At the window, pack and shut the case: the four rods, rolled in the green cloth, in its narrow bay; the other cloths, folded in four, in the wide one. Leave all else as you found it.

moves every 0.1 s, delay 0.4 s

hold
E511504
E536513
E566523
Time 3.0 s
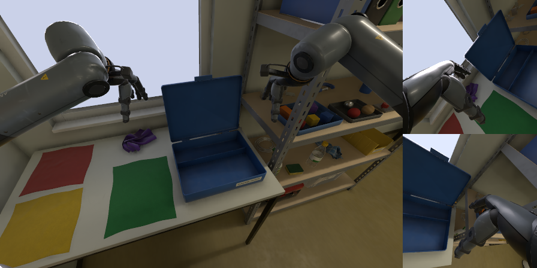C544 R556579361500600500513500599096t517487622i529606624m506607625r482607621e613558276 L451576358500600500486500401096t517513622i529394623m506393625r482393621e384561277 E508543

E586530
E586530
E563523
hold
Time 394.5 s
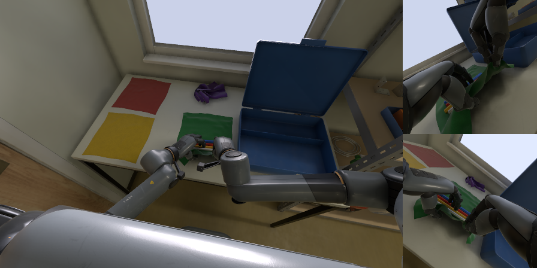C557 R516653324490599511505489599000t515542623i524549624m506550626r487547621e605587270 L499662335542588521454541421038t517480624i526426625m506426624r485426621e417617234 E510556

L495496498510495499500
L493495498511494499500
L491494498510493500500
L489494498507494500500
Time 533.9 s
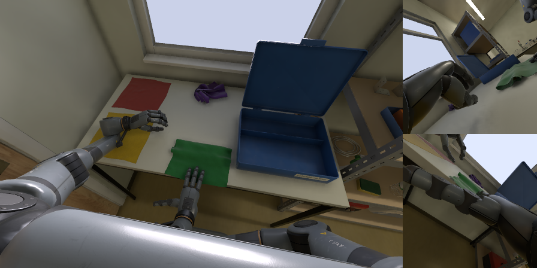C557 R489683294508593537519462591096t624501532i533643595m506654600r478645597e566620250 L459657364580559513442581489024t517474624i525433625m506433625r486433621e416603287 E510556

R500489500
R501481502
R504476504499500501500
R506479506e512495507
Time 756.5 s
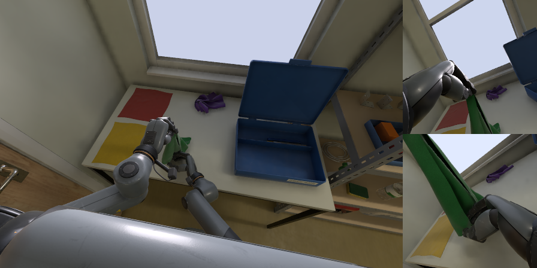C557 R468677330409530527529500596020t517528624i525566625m506565624r486566621e542623225 L479620332531575559500562421000t512454622i523458622m506444628r487452621e388594238 E510556

R500499499t500502500i500498500m500498500r500499500
R499498499t500505500i500495500m500495500r500496500
R498496498
R498495497t500505500i499495500m500495500r500496500e504501496
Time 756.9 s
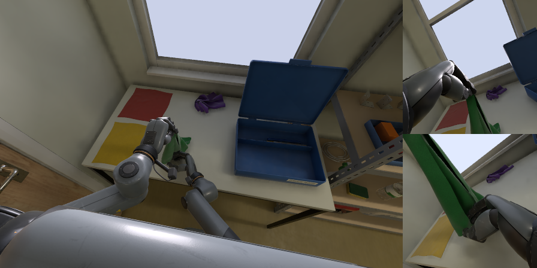C557 R468677330409530527529500596020t517528624i525566625m506565624r486566621e542623225 L479620332531575559500562421000t512454622i523458622m506444628r487452621e388594238 E510556

R499496498t500505500i499495500m500495500r500496500e504501497
R499496498500499500500i499495500m500495500r500496500
R499498499t500505500i499494500m500495500r500496500
Rt500505500i499494500m500495500r500496500
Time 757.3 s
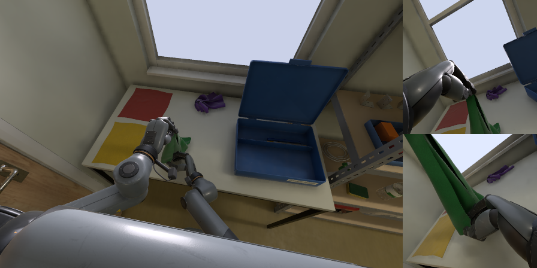C557 R468676329409531527529500596012t517533624i525561625m506561625r486562621e542623224 L479620332531575559500562421000t512454622i523458622m506444628r487452621e388594238 E510556

Rt500505500i499494500m500495500r500496500
Rt500505500i499493499m500495500r500496500
Rt500506500m500494500r500496500
Rt500507499i500497499m500497499r500495500
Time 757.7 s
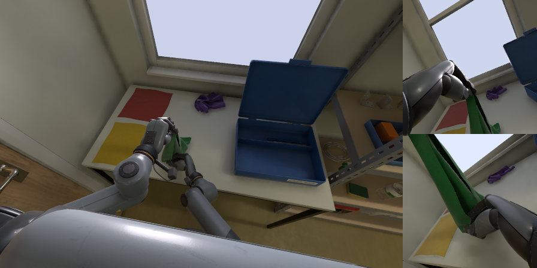C557 R467675329409531527528500596002t517537624i524556625m506556625r486558621e543623223 L479620332531575559500562421000t512454622i523458622m506444628r487452621e388594238 E510556

Rt502514495i499491497m500495497r501494500
Rt503525490i499485494m500492495
Rt504531486i498480492m500489495
hold
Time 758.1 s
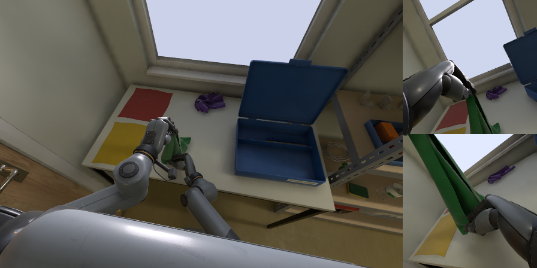C557 R467675329409530527528500596000t516539625i524552625m506551626r487553621e543623223 L479620332531575559500562421000t512454622i523458622m506444628r487452621e388594238 E510556

Rm500490495
hold
hold
hold
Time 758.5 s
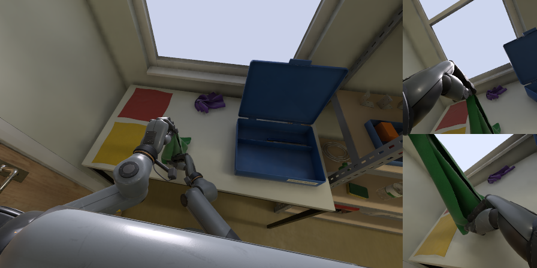C557 R467675329409530527528500596000t516540625i524550625m506551626r487548621e543623223 L479620332531575559500562421000t512454622i523458622m506444628r487452621e388594238 E510556

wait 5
R504499498500500499500 L499499500499501500500
R508499497500500497500 L498498501
R512498495499499496500 L497496501500502501500
R516497494499499495500 L497495502500503501500
R520495493500499493500 L497494503500503500500
R522494492500499492500 L496493505500502501500
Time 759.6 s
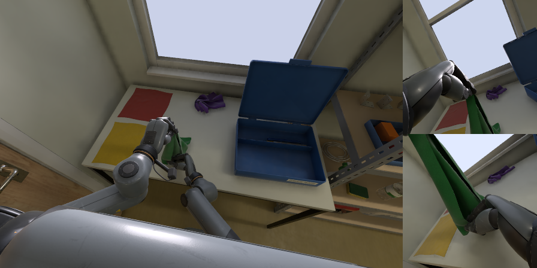C557 R467675329409531527528500596000t515540624i524549624m506551626r487548621e543623222 L479620332531575558500561421000t512454622i523458622m506444628r487452621e388593238 E510556

R522493493500500492500 L496493506
R522492494500500491500e507499484 L497494506499501501500
R522491495500499491500e509499486 L496495506499501501500
R522490495500499491500e508498487 L497495507
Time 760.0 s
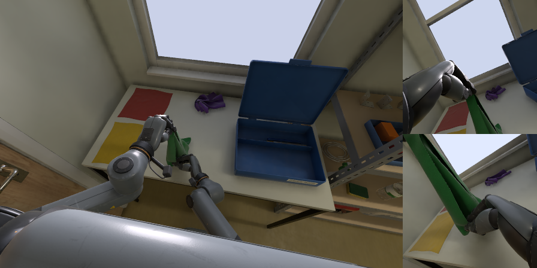C557 R474674326411538525527499596000t515540624i524549624m506551626r487548621e545623216 L478619333533576557496561421000t512454622i523458622m506444628r487452621e386590239 E510556

R522489496500499490500 L498495507500500502500
R521488497500499490500 L497495507
R520488498501499490500 L497494508499500501500
R520487500502499490500 L498494508499500501500e496493511
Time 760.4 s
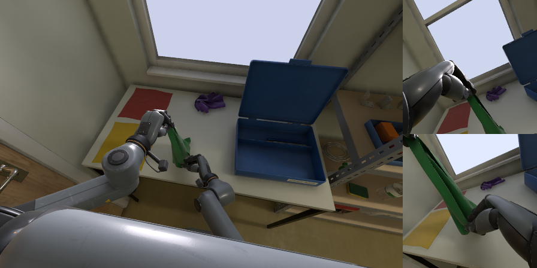C557 R484670323417550525526495596000t515541624i524549624m506551626r487548621e548622209 L476616335533577555494560420000t512454622i523458622m506444628r487452621e384587241 E510556

R519486501502499490500 L498494508
R519485503502499490500 L499495508500500501500
R518484505503500490500e509500499 L499495509500501502500
R517484506504500490500e514501502 L500495509
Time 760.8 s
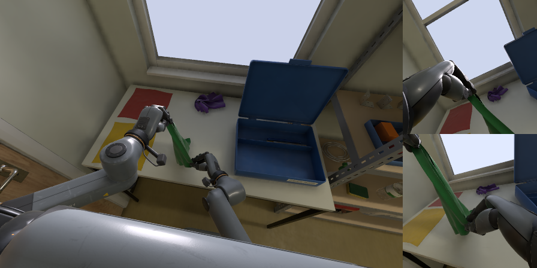C557 R494665322425561524524491597000t515541624i524549624m506551626r487548621e551622204 L475614339531578554493559420000t512454622i523458622m506444628r487452621e383585244 E510556

R516483506504500491500e518502505 L500495508
R515483507503500491500e520502507 L500496508500500501500
R514482508503500491500e520502509 L500496509
R513482509504500491500e519501510 L500496509500500501500
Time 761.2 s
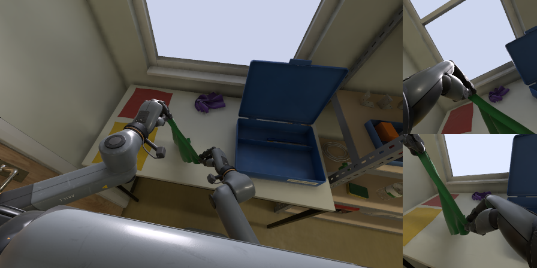C557 R502658323435571526521484596000t515541624i524549624m506551626r487548621e554621202 L475613342531579554491558419000t512454622i523458622m506444627r487452621e382583249 E510556

R512482509504501492500e514501510 L500496508500500501500
R511481509503501492500e507501509 L500497508500500501500
R510480510503501492500e502502509 L501497508500501501500
R509480511503502492500e501502510 L501496508500501501500
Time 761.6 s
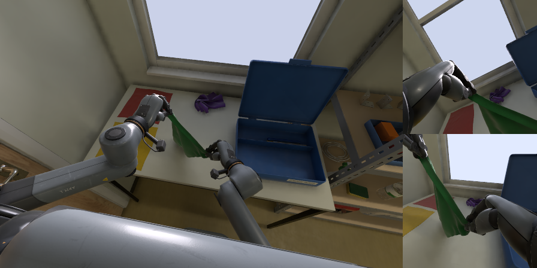C557 R508652326444577530519477595000t515541624i524549624m506551626r487548621e561622205 L475611345530579553490558419000t512454622i523458622m506444627r487452621e382583252 E510556

R509479511503502492500e500502511 L501497508
R508479511503502492500e499502512 L501498508499500501500
R508479512504502493500e501503514 L501497508
R508479512504502493500e508502518 L501497508500500501500
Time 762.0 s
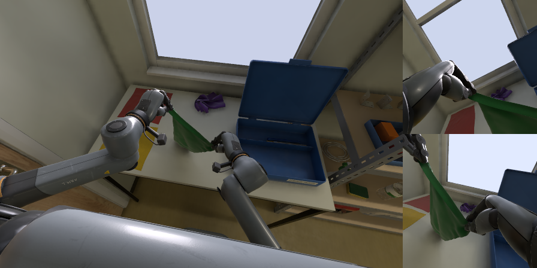C557 R514644330454582534517470594000t515541624i524549624m506551625r487548621e565623209 L475610349529579553489558419000t512454622i523458622m506444627r487452621e382582256 E510556

R507480512503502493500e514500521 L501497508
R507480513503502493500e510499521 L501497509500500501500
R507480513503502494500e503500519 L502498509
R506480513503503494500e499501518 L501498508500501501500
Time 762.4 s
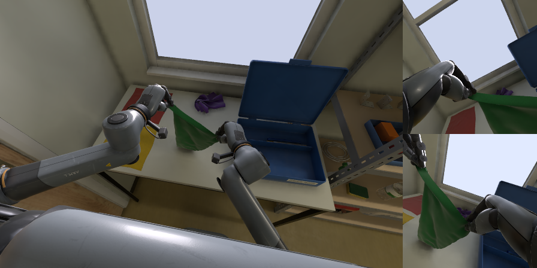C557 R518635335465585539516464592000t515541624i524549624m506551625r487548621e565624214 L476608352529580552488557419000t512454622i523458622m506444627r487452621e383581260 E510556

R506480514503503494500 L501498508
R506481514503503494500 L501498508
R505481514503502495500 L502498508
R505481514503502495500e506497522 L502498509
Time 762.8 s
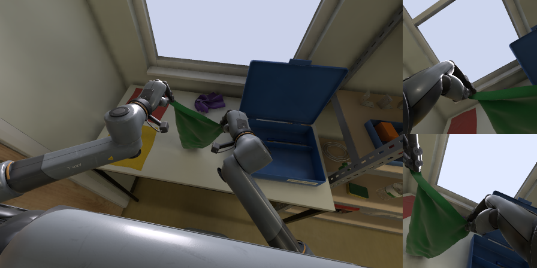C557 R522626341475586544515458590000t515541624i524549624m506551625r487548621e569624223 L476607356527581552487557419000t512454622i523458622m506444627r487452621e383581263 E510556

R505481515503503495500e513495526 L501498509500500501500
R504481515504503495500e509495525 L502499508
R503482514503502496500e501496519 L502499507
R502485512502502497500e497497515 L501499506
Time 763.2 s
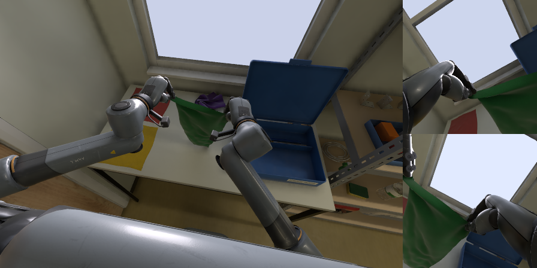C557 R525617347485586549515453587000t515541624i524549624m506551625r487548621e569624231 L477606360528581552486557419000t512454622i523458622m506444627r487452621e385581266 E510556

R501489508502502498500e498498511 L500499505
R501492505 L500499503
R501496503501501499500
hold
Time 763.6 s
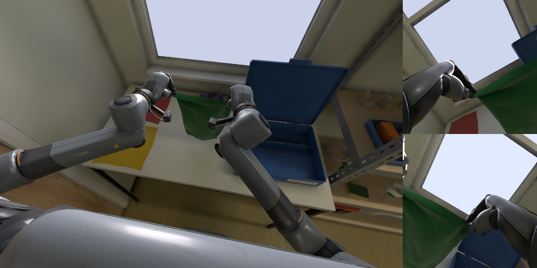C557 R527609354493584554514448584000t515541624i524549624m506551625r487548621e571622241 L477606364527581552486557419000t512454622i523458622m506444627r487452621e385582269 E510556

L500500500
hold
hold
hold
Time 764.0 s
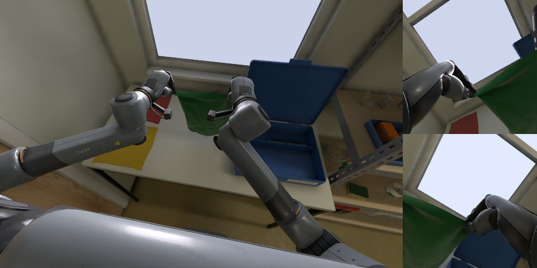C557 R528605357496583555515446583000t515541624i524549624m506551625r487548621e571621245 L478606365527581552486557419000t512454622i523458622m506444627r487452621e386582270 E510556

hold
hold
hold
hold
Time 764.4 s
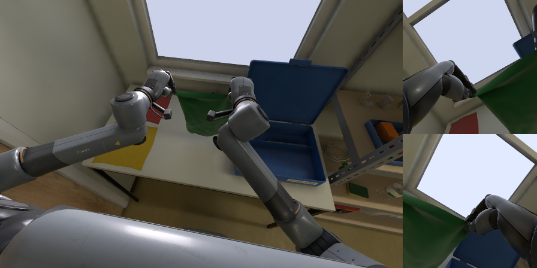C557 R528605357496583556515445582000t515541624i524549624m506551625r487548621e571621245 L477606365527581552486557419000t512454622i523458622m506444627r487452621e386582270 E510556

hold
hold
hold
hold
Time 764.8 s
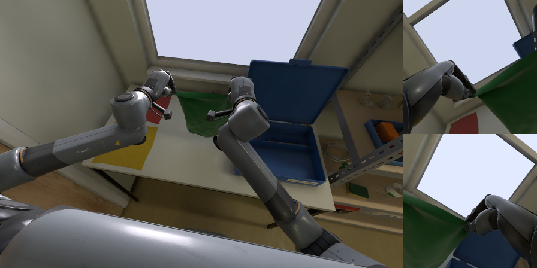C557 R528605357496583556515445582000t515541624i524549624m506551625r487548621e571621245 L477606365527581552486557419000t512454622i523458622m506444627r487452621e386582270 E510556

hold
R500499500
hold
hold
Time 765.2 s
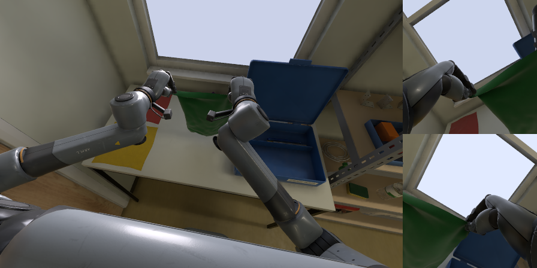C557 R528605357496583556515445582000t515541624i524549624m506551625r487548621e571621245 L477606365527581552486557419000t512454622i523458622m506444627r487452621e386582270 E510556

hold
hold
hold
hold
